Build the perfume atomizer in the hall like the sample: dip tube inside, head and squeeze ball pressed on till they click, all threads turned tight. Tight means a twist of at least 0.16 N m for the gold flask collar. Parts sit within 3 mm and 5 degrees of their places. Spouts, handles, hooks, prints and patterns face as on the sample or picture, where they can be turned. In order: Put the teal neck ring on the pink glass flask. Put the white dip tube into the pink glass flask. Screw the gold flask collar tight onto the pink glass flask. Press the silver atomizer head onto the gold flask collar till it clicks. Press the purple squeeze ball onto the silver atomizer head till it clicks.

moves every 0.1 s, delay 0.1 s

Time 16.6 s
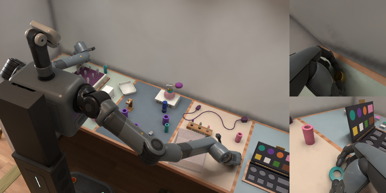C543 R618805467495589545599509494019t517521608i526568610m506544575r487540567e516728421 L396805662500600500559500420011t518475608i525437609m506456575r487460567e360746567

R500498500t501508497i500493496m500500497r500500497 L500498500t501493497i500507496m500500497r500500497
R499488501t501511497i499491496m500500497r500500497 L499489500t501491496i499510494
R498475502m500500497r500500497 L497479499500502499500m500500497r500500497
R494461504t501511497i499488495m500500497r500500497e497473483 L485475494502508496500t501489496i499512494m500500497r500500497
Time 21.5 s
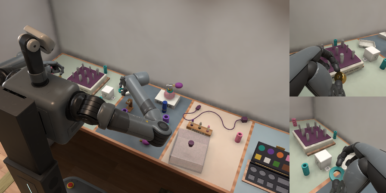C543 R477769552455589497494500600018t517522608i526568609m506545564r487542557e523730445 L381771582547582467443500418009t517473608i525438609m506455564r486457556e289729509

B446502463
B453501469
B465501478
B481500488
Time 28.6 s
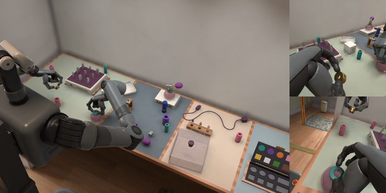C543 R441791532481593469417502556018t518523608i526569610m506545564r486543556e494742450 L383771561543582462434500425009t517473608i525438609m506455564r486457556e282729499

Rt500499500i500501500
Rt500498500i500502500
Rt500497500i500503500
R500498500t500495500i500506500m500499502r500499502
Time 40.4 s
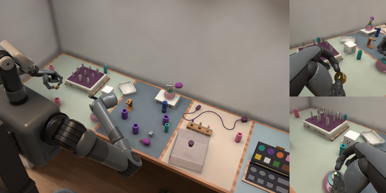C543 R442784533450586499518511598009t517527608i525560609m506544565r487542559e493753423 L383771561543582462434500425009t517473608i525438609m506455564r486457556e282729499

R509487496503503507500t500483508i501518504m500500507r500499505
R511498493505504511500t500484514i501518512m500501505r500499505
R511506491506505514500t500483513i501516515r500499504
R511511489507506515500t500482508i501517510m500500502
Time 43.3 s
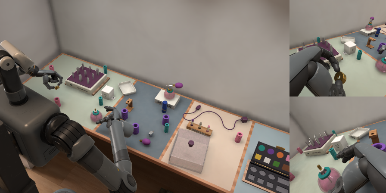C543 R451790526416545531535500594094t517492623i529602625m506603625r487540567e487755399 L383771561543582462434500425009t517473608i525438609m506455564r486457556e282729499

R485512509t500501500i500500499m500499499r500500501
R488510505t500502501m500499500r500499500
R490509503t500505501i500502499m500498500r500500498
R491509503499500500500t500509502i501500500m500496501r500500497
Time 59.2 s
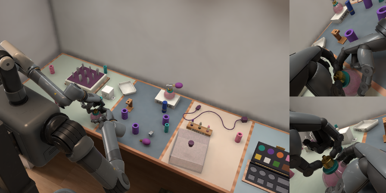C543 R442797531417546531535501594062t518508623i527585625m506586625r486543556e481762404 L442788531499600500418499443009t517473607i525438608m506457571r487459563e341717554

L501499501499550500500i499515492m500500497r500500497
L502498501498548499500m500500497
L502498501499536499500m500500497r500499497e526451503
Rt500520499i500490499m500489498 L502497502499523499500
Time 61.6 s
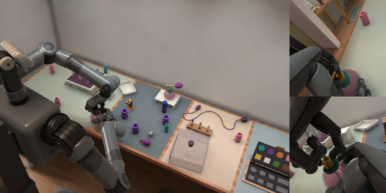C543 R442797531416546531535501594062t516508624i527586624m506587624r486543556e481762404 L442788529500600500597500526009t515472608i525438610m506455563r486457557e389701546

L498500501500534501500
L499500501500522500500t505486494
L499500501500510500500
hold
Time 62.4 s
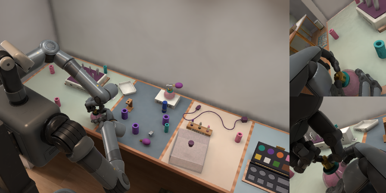C543 R442797531416546531535501594062t516508624i527586624m506587624r486543556e481762404 L441788529499600500596500471009t516472608i525438610m506455563r486457557e391698545

Lt504487495i499514492e493517504
Lt502494498i500507497
Lt500501500i500499500
Rt501519499i500490500 L500500500500498500500
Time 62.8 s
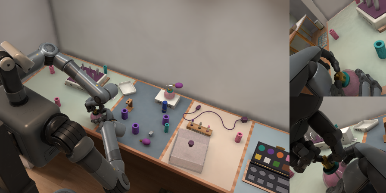C543 R442797531417546531535501594062t516508624i527586624m506587624r486543556e481762404 L441788529500600500596500471009t516472608i525438610m506455563r486457557e389702546

Lt500502500i500497500e502498499
L500501500500493500500t500502500i500497500
L500501499500484500500t500505501i500496500
L501500499500471500500t501505501i501495500m500501505r500502504
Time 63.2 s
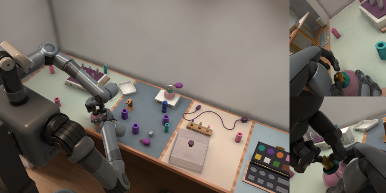C543 R442797531416546531535501594062t516508624i527585625m506587624r486543556e481762404 L441788529499600500598500479013t516475608i526435610m506455563r486457557e390702546

L502500499500458500500t501504499m500502507r500501505e495507502
L502499500500451500500t501499499i500498499m500501509r500501505
L502499500500449500500r500501506
L501499500500449499500m500499504e479505511
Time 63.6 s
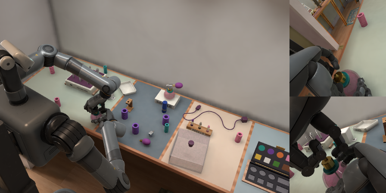C543 R442797531416546531535501594062t516508624i527585625m506586624r486543556e481761404 L442788529499600500592501540018t517478608i526431609m506457571r487459562e387705547

L501499501500449499500m500499502r500501504
Rt502520499i500490500 L501499501500449500500m500499502
L501499502499449500500r500500501
L501500502499449499500
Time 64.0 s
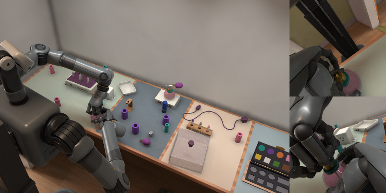C543 R442797531416546531535501594062t516507624i527585625m506586624r486543556e481761404 L442788530499600500539500592017t517477608i526431609m506456575r487460566e376707552

L500500502500449499500
L500500502500449499500e458490507
Re500500500 L500500502500450499500
L499500502500453499500
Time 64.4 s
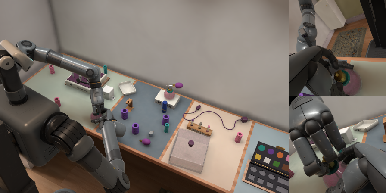C543 R442797531417546531535500594062t516507624i527585625m506586624r486543556e481761404 L443788531499600500465500594017t517477608i526431609m506456575r487460567e359706556

L498501501501458500500
L499499502501462499500e481476499
L499500501500466499500
L499500500500470499500e484495499
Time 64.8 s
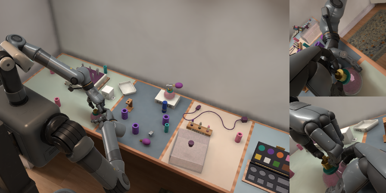C543 R442797531416546531535500594062t517507624i527585625m506586624r486543556e481762404 L442788532499600500417499556017t517477608i526431609m506456575r487460567e347698556

L499500499500472500500
L498502498500468500500
L498503498500462500500
L499501499501456499500
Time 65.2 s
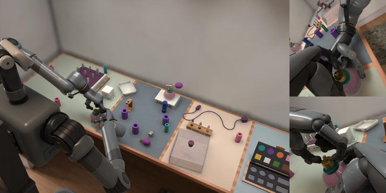C543 R442797531416546531535500594062t517507624i527585625m506586624r486543556e481760405 L442788531498600500401498514017t517477608i526431609m506456575r487460567e339702555

L499500500501452500500e497542492
L499500500501450500500
L500500500502449500500e522536494
L500500499502448500500
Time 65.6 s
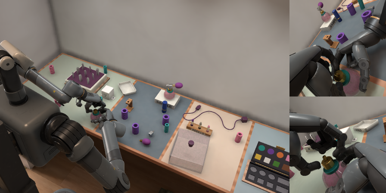C543 R442797531416546531535501594062t517507624i527585625m506586624r486543556e481761404 L441788531499600499416499446017t517477608i526431609m506456575r487460567e336720552

L499500498502448500500
L499500498501452501500e539532487
L499500498501463501500
L499500498501475501500
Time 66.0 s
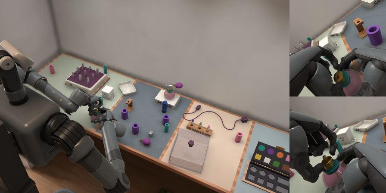C543 R442797531416546531535501594062t517507624i527585625m506586624r486543556e481761404 L441788531501600499473499404017t517477608i526431609m506456575r487460567e350735548

L499500499501488501500
hold
L500500500500500501500
hold
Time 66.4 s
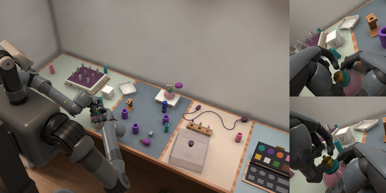C543 R442797531416546531535501594062t517507624i527585625m506586624r486543556e481761404 L441788531500600500489500401017t517477608i526431609m506456575r487460567e356739545

hold
L501499499t501496500i500504500
L501499499500501500500t500495500i499505500
hold
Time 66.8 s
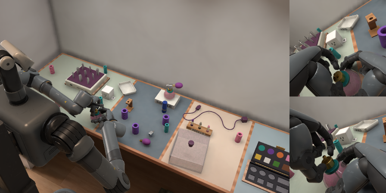C543 R442797531416546531535501594062t517507624i527585625m506586624r486543556e481761404 L441788531499600500488500401014t517475608i526433609m506456575r487460567e356739545

Rt503520498i500491499m499490499 L500500500500502500500t500502500i499505500
L500500500500509500500i499505500
L500500501500519500500t501499499i500502499
L500500501499533500500t501492497i500506496m500500498r500500498e474475514
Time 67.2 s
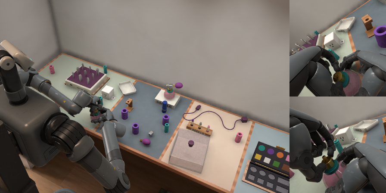C543 R442797531416546531535501594062t517507624i527585625m506586624r486543556e481761404 L441787531499600500479500402013t517476608i525438609m506456575r487460567e355738545

L500500501499544500500t501487495i499510494m500500497r500500497
L500500502499550500500t501487495i499511494e463465512
L500500502499551499500t501487495i499512493m500500497r500500497
L501500501499551499500t502487495m500500497r500500497e473463507
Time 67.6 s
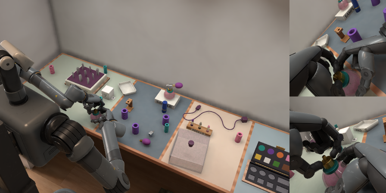C543 R442797531417546531535500594062t518508624i527585624m506586625r486543556e481761404 L442788531499600500424499435010t517473607i525438608m506456572r487460564e343726551

Rt500520498i500490500m499490499 L501499501499551499500m500500497r500500497
L501499502499549500500m500500497r500500497
L502499501499547500500e514450509
L502498501499540499500m500500497r500499497
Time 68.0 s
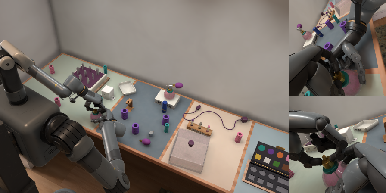C543 R442797531417546531535500594062t518508624i527585625m506586625r486543556e481761404 L442788531499600501400499504009t517472607i525437608m506456568r487460560e336711554

L502497503499531499500
L502498502500526500500i499513493m500500497e527467501
L501498502500526500500m500500497r500499499
L501498500500529501500
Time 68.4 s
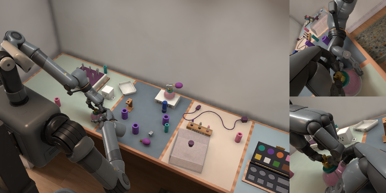C543 R442797531417546531535501594062t518508624i527586625m506587625r486543556e481762404 L442788531500600501412499548009t517472607i525437609m506456565r487459558e346693556

L501498499500533501500
Rt499518498i500489499m499488498 L501498498499537500500
L501498497499543500500e524521500
L501498497499549501500
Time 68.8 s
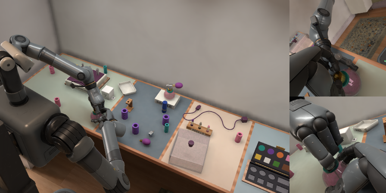C543 R442797531417546531535501594062t518508624i527586625m506587625r486543556e481762404 L442788531500600501446499584009t517472608i525437609m506456563r487458557e352698556

L501498497500552501500t503485494i499516492m500499500r500499499e541513495
L501499497500552501500
L500498497500552501500e543507489
L499498497500552501500
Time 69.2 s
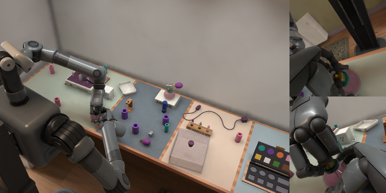C543 R442797531417546531535501594062t518508623i527585624m506586625r486543556e481762404 L442788530500600500518499598009t517472608i525437609m506455563r486457556e367705555

L499499498500552501500e538500486
L498500498500552501500
Rt499520499i500491500m499490499 L498499499500552501500e526496488
L498499499501552501500
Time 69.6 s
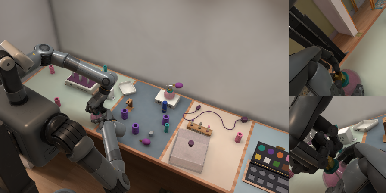C543 R442797531416546531535501594062t517507623i527585624m506586624r486543556e481762404 L442788529501600500581500559009t517472608i525438610m506455563r486457556e382706549

L498500499501552501500e517492491
L498500500501549501500
L498500500501539501500
L499500500500528501500
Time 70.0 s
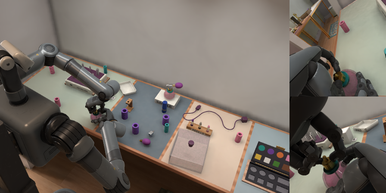C543 R442797531416546531535501594062t516508624i527585625m506586625r486543556e481761404 L441788529500600500599500490009t517472608i525438610m506455563r486457556e389703546

L499500500500515501500
Rt502520499i500491500 Lt503487494i499514491
Lt502492496i499510494
Lt502491496i499511494
Lt501492497i499509495
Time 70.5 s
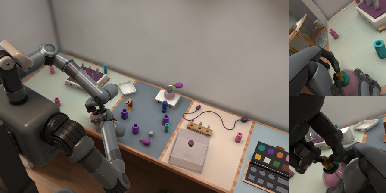C543 R442797531416546531535501594062t516507624i527585625m506586625r486543556e481761404 L441788529499600500596500472009t517472608i525438610m506455563r486457556e390702546

L499499500500499500500t501497499i500503499
Lt500501500i500499500
Li500498500
L500500500500498500500t500502500i500497500
L500500499500491499500t500503500i500497500
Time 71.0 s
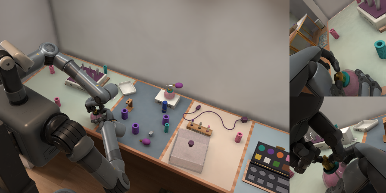C543 R442797531417546531535500594062t516507624i527585625m506586625r486543556e481761404 L441788529499600500596500472011t517473608i525436610m506455563r486457556e390702546

L501500499500482499500t500505500i501494500m500501502r500501502e500501500
L501500500500468500500m500501505r500501505
L502499500500457500500t500501499i500497499m500500506r500503506
L502500500500452500500i500500499m500500506r500502507e488507506
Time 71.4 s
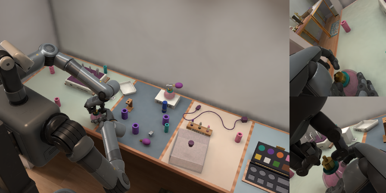C543 R442797531417546531535500594062t516507624i527585625m506586625r486543556e481761404 L441788529500600500600500508018t517478608i526430610m506456567r487458559e389703546

L502500500500451500500t500498500m500500506r500501505
L502499501499451499500m500501505r500500504
L501499501499451499500e474501512
L501499502500451500500
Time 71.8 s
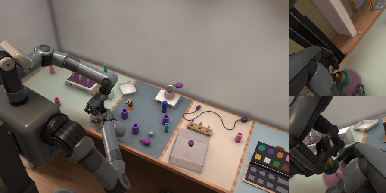C543 R442797531417546531535500594062t516507624i527585625m506586625r486543556e481762404 L442788529500600500569500572016t517477608i526431609m506456574r487460566e383706549

L501499502500451500500
L501500502499451499500e460495512
Rt503520498i500491500m499490499 L501500502500451499500
L500500502500451499500
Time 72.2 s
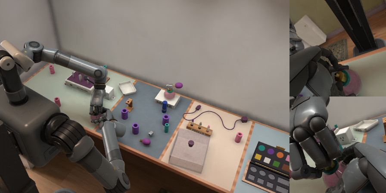C543 R442797531416546531535500594062t516507624i527585625m506586625r486543556e481761404 L443788530500600500503500600016t517476608i526431609m506457574r487460566e369705554

L499500502500451499500e460486505
L499500502500453499500
L499500502500455499500
L499500501500463499500e485473499
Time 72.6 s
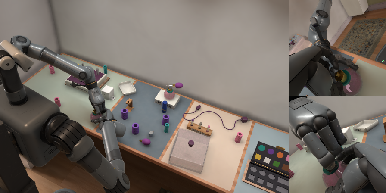C543 R442797531417546531535500594061t517508624i527585625m506586625r486543556e481761404 L443788531499600500437499578016t517476608i526431609m506457574r487460566e353699556

L500499501500472499500e497470498
L500500501500476499500
L499501499500478500500e485504500
L498501497499476500500e470536500
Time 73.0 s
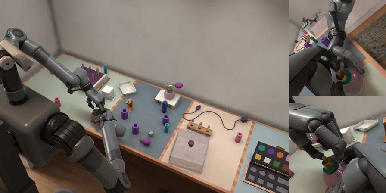C543 R442797531416546531535500594062t517508624i527585625m506587625r486543556e481761404 L443788531499600500411499545016t517476608i526431609m506457574r487460566e350689556

L497502499500471500500
L497501501501467500500
L499500501501462500500
L500501500501456499500
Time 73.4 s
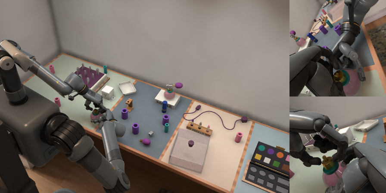C543 R442797531417546531535500594062t517508624i527585625m506587625r486543556e481761404 L442788531499600500400499502016t517476608i526431609m506457574r487460566e338705555

L500500500501459499500
L500500500501468499500
Rt501519498i500490499m499489498 L500500499500481500500
hold
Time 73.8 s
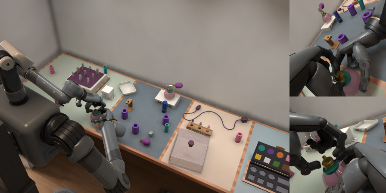C543 R442797531417546531535500594062t517508624i527585625m506587625r486543556e481761404 L442788531500600500413500451016t517476608i526431609m506457574r487460566e336720552

hold
Rt501520498i500491500m499490499 L500501500501500500500
hold
L500500500500500500500
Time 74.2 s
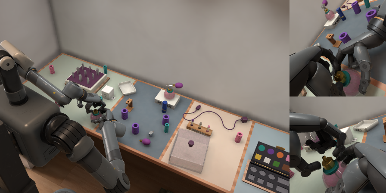C543 R442797531417546531535500594062t517507624i527585625m506586625r486543556e481761404 L442788531500600500415500448016t517476608i526431609m506457574r487460566e337721552

hold
hold
L500500499t500496500i499505500
L501500497500501500500
Li499505500
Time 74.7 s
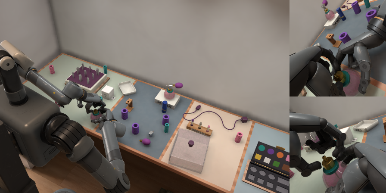C543 R442797531417546531535500594062t517507623i527585625m506586625r486543556e481761404 L442788531500600500415500448013t517475608i526433609m506457574r487460566e337721552

L500499499500501500500t501502500i500505500
L500499500500506500500i500501500
L500500500499514500500t501496498i500505497m500500499r500500499e495486503
L500501500499528500500t501492497i500507496m500500497r500500497
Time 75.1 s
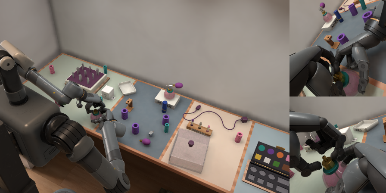C543 R442797531416546531535500594062t517507623i527585625m506586625r486543556e481761404 L442788530500600500411500454012t517475608i525437609m506457574r487460566e337721552

L501500501500541500500t501491497i500508496
L501499501500544500500t501491497i499510495m500500497r500500497
L501499501499538499500t501489496i499511494m500500497r500500497e513458507
L502499501499533499500t501488495i499513493m500500497r500500497
